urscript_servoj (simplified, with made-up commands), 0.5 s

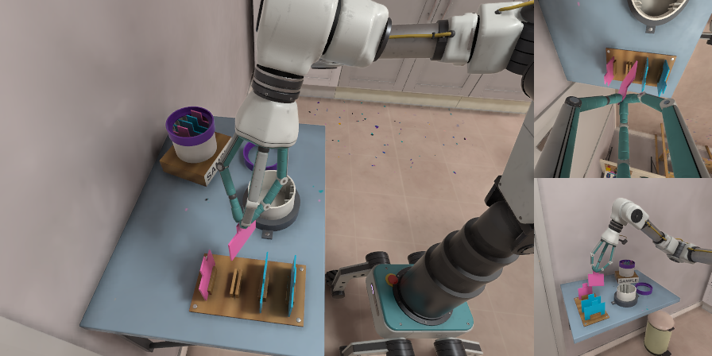R joints 81 21 -58 114 76 -99 -63, 574 82 205, 22 33 -92, -84 53 -1, 0, tips 0 -7 199, 4 4 199, -4 4 199. Torso joints 307. Base. Camera 541 330 623, -1 -62 -79, -100 0 1
servoj([1.4054, 0.3620, -1.0116, 1.9884, 1.3236, -1.7357, -1.0993])
rq_move(255)
set_thumb([0.000, -0.007, 0.199])
set_index([0.004, 0.004, 0.199])
set_middle([-0.004, 0.004, 0.199])
set_torso([0.307])
set_base([0.000, 0.000, 0.0000])

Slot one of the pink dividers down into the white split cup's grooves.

servoj([1.5979, 0.5286, -1.2361, 2.2640, 1.3174, -1.7869, -0.1993])
rq_move(252)
set_thumb([0.000, 0.004, 0.195])
set_index([-0.008, -0.005, 0.193])
set_middle([0.009, -0.004, 0.193])
set_base([0.000, 0.000, 0.0001])
